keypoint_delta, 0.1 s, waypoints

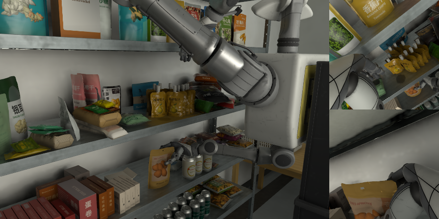R -3 491 1168, -77 48 -42, -59 -27 76, 48, tips 13 19 134, 25 83 135, 6 83 135, -11 83 131. L 129 17 976, 0 100 0, 70 0 -71, 104, tips 9 10 133, 25 -112 135, 6 -113 135, -11 -113 131. Camera 1334, 0 21 98, 100 -1 0

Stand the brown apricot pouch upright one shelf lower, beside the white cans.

R536480521500499499499499498t500499500i500500501m500500500r500500500 L500500500501500499501500499
